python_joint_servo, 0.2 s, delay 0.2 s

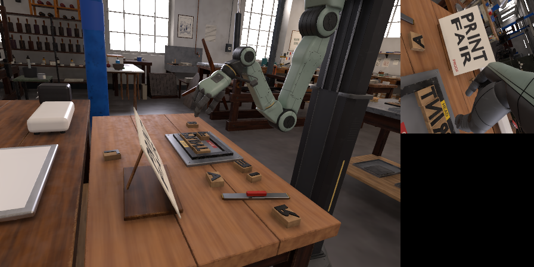R joints -4 6 138 0 -101 -37, 537 21 174, 22 -35 -91, 84 54 0, 30, tips 19 22 148, 20 90 150, 8 52 89, -13 48 80. Torso joints 683. Base. Camera 805 877 403, -28 -90 -34, -96 27 8
arm.servo_j([-0.064, 0.111, 2.402, 0.002, -1.761, -0.645])
arm.gripper.move(0.030)
arm.move_thumb(0.019, 0.022, 0.148)
arm.move_index(0.020, 0.090, 0.150)
arm.move_middle(0.008, 0.052, 0.089)
arm.move_ring(-0.013, 0.048, 0.080)
torso.move(0.683)
base.move(0.000, 0.000, 0.000)

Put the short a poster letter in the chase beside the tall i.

arm.servo_j([-0.063, 0.114, 2.391, 0.003, -1.754, -0.645])
arm.gripper.move(0.029)
arm.move_thumb(0.019, 0.023, 0.148)
arm.move_index(0.020, 0.089, 0.150)
arm.move_middle(0.007, 0.052, 0.089)
base.move(-0.056, 0.000, 0.000)
